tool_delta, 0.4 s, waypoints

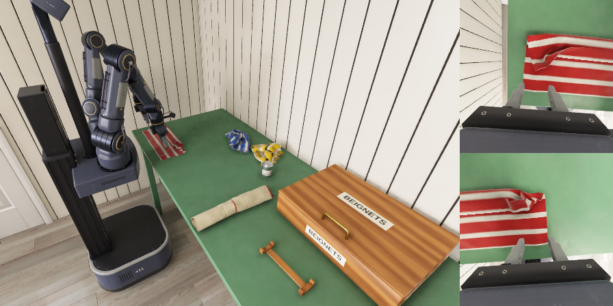R -370 705 1191, 10 99 6, 53 0 -85, 49. L -550 706 1482, 10 99 6, 53 0 -85, 48. Base. Camera 794, 0 55 84, 100 1 0

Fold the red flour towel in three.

R465500548500487500500 L467499549500487500500 B500500500
